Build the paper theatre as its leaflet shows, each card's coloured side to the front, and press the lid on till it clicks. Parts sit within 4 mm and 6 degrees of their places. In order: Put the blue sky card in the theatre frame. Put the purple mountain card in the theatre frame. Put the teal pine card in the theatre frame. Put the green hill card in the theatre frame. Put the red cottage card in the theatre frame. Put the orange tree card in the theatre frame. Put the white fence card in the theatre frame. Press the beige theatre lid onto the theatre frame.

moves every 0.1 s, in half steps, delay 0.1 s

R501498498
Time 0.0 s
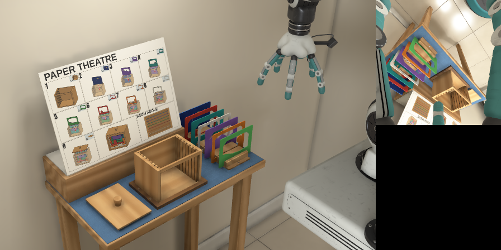C532 R578658571500600500421500439158t500410647i585472647m553573647r447573647l415472647e602542487

B504500500
B513501500
B525501500
B535501500
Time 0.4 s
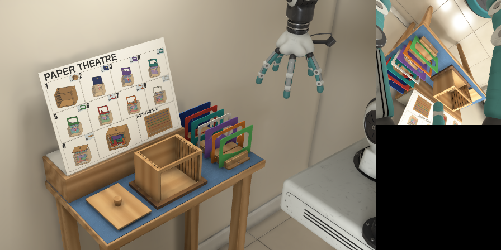C532 R576658573500600500421500439158t500410647i585472647m553573647r447573647l415472647e601542489

B541502500
B543502500
B540502500
B532501500
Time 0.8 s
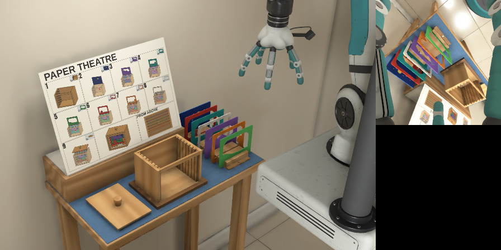C532 R564658587500600500421500439158t500410647i585472647m553573647r447573647l415472647e590542501

B521501500
hold
hold
hold
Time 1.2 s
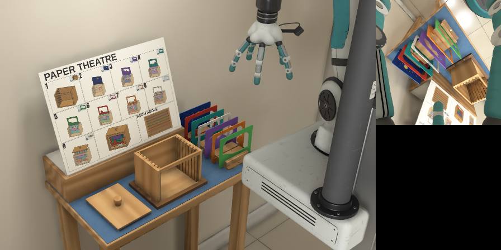C532 R559658592500600500421500439158t500410647i585472647m553573647r447573647l415472647e584542508

R502500501
hold
hold
hold
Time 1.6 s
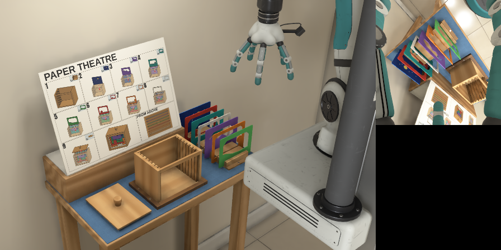C532 R560658592500600500421500439158t500410647i585472647m553573647r447573647l415472647e584542509

hold
hold
Ri505499498l495499498
Ri513496493l487496493
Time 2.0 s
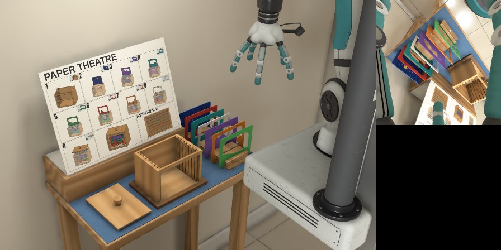C532 R560658592500600500421500439158t500410647i586472647m553573647r447573647l414472647e584542508

Ri519494489l481494489
Ri518494489l482494489
Ri513496491l487496491
Ri510497492l490497492
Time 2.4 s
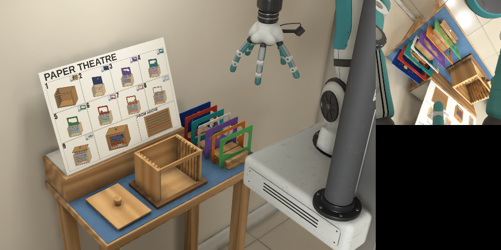C532 R560658592500600500421500439158t500410647i606466636m553573647r447573647l394466636e584542509

hold
Ri504499496l496499496
R501500498500502500500t500502500i503499497m499499500r501499500l497499497
R493502500500512500500t500505500m497496500r503496500
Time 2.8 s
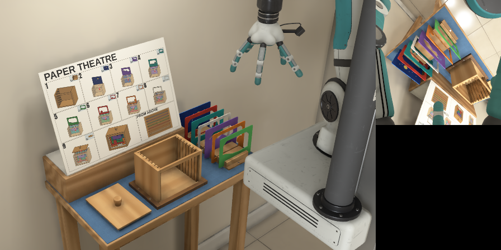C532 R560658592500600500421500439158t500410647i611464631m553573647r447573647l389464631e584542508

R484506501500524500500t500508500i501499499m495493500r505493500l499499499
R482508501500530500500t500510500m494492500r506492500
R482510501500532500500t500510500m494492500r506492500
R482508501500532500500t500508500m494492500r506492500
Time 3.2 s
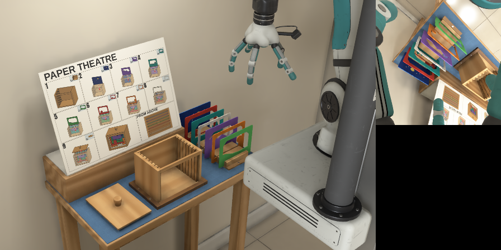C532 R556660592500600500411500454143t500420647i613463629m547564647r453564647l387463629e583543510

R482508501502530501500t500506500m494491500r506491500
R482508501502530501500t500505500m494491500r506491500
R482508501500532500500t500506500m494491500r506491500
R482508501500532500500t500507500m494491500r506491500
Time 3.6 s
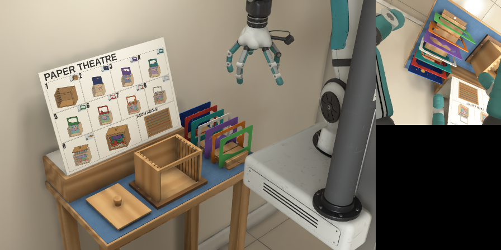C532 R552662593500600500403500476121t500429647i613463629m540554647r460554647l387463629e581544512

R482508501500532500500t500507500m493491500r507491500
R482508501500532500500t500508500m493491500r507491500
R480508500502530501500t500508500m493491500r507491500
R480508500502530501500t500508500m493491500r507491500
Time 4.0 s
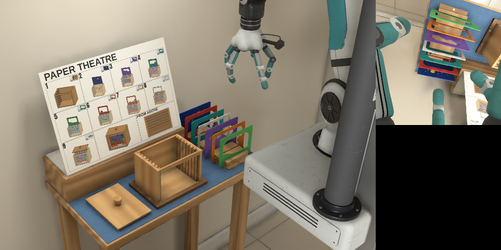C532 R547664594501600500400501500098t500438647i613463629m532544647r468544647l387463629e579545514

R482508501500532500500t500508500m493490500r507490500
R480508503499532502500t500509500m493490500r507490500
R480510503499530502500t500510500m493490500r507490500
R482508501502530501500t500511500m493490500r507490500
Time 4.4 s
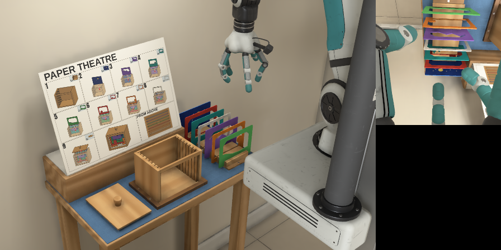C532 R543666594500600500403500523072t500449647i613463629m524533647r476533647l387463629e577546516

R482508501502532501500t500511500m493490500r507490500
R482508501500532500500t500511499m493490499r507490499
R482508501500532500500t500511499m493490499r507490499
R482508501500532500500t500511500m493490500r507490500
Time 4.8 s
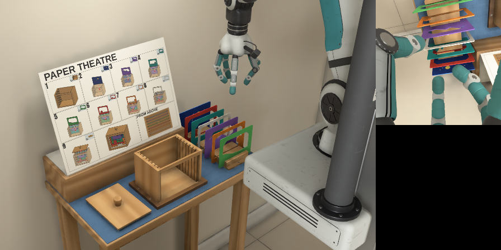C532 R538668595500600500411500545044t500462647i613463629m516521647r484521647l387463629e574548518

R482508501500530500500t500511500m497496500r503496500
R482508501500530500500t500511500m497496500r503496500
R482508501502532501500t500511500m497497499r503497499
R482508501502530501500t500509500m499499500r501499500
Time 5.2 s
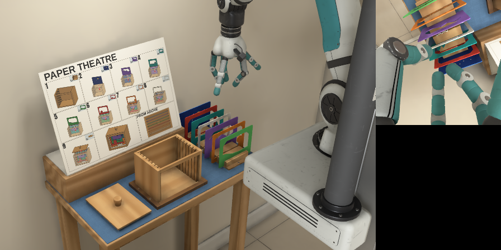C532 R534671595501600500424501565024t500476647i613463629m511514647r489514647l387463629e572549520

R484508501500526500500t500505497i499501501m495494497r505494497l501501501
R492504501500516500500t500501500i500501500m499499500r501499500l500501500
Rt500503500
Rt500506497i499500501m497496497r503496497l501500501
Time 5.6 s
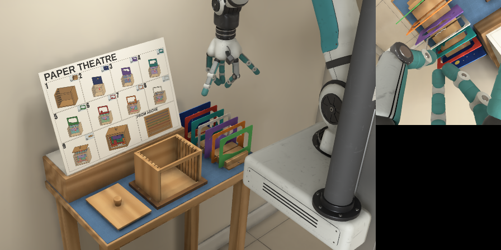C532 R530672596501600500435500576014t500482646i612464630m508511646r492511646l388464630e570551522

Rt500500501i501499499m501501501r499501501l499499499
Rt500499501m501501501r499501501
Rt500505498i499500501m497496498r503496498l501500501
Rt500500501i500500499m501501501r499501501l500500499
R504498498t500500501
